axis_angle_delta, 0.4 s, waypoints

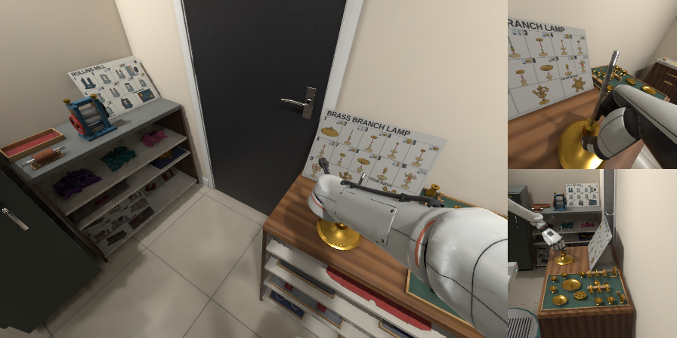R 536 177 872, 32 20 -92, 55 -84 1, 13, tips 21 41 177, 22 89 178, 9 63 90, -14 60 80, -31 59 72. Base. Camera 12 202 1459, 63 40 -67, 53 -85 0

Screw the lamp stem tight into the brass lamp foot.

position: 0.0 0.3 -0.3; rotation: -0.01 0.02 -1.00 41.0; gripper: 0.0; thumb: 0.1 1.3 -0.3; index: 0.2 -1.3 -0.3; middle: 0.0 0.1 -0.1; ring: 0.0 0.1 -0.1; little: 0.1 0.0 0.0
base: 0.0 0.0 0.0
